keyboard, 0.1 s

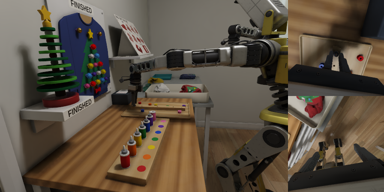R 594 111 1134, 0 100 0, 82 0 58, 110. L -77 309 965, -12 99 3, 30 0 95, 19. Base. Camera 356, -1 27 96, 100 5 0

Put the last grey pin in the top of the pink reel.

L> x19
